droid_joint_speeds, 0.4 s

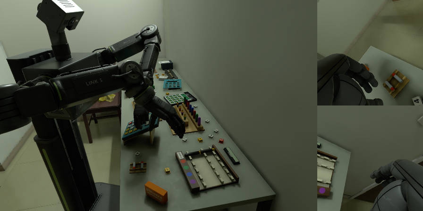R joints 120 55 -110 116 74 -69 65, 527 -202 291, 0 0 -100, 100 0 0, 81, tips 13 -10 103, 18 89 104, 3 90 105, -11 90 102, -24 88 86. L joints 116 30 -125 128 86 -24 15, 359 -7 168, 0 1 -100, -13 99 1, 17, tips 13 -25 105, 20 -55 105, 5 -54 105, -8 -34 56, -18 -33 50. Torso joints 702. Base. Camera 664 -704 640, -26 85 -45, 96 26 -7

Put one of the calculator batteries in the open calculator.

[0.00, 0.00, 0.00, 0.00, 0.00, 0.00, 0.00, 0.00, 0.000, 0.000, 0.000, 0.000, 0.000, 0.000, 0.000, 0.000, 0.000, 0.000, 0.000, 0.000, 0.000, 0.000, 0.000, -0.57, -0.12, 0.37, -0.49, 0.84, -0.39, -1.59, 0.78, 0.000, 0.000, 0.000, 0.000, 0.000, 0.000, 0.000, 0.000, 0.000, 0.000, 0.000, 0.000, 0.000, 0.000, 0.000, 0.000, 0.000, 0.000, 0.000]
